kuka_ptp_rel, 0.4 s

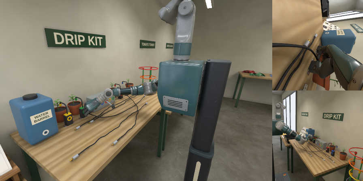R joints 53 22 -65 76 66 -34 -68, 671 60 41, 67 8 -74, -7 100 4, 0, tips 20 38 105, 22 56 107, 7 44 66, -10 40 59, -21 40 53. Torso joints 742. Base. Camera -75 616 513, 48 -82 -31, -86 -51 2

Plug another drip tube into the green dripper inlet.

PTP_REL {A1 0.31, A2 -0.39, A3 0.04, A4 -0.87, A5 0.66, A6 -0.01, A7 -0.74}
SET_index({index_x 0.4, index_y -1.0, index_z 0.0})
SET_middle({middle_x 0.0, middle_y 1.0, middle_z -2.1})
SET_ring({ring_x 0.1, ring_y 0.8, ring_z -1.0})
SET_little({little_x -0.4, little_y 0.8, little_z -2.3})
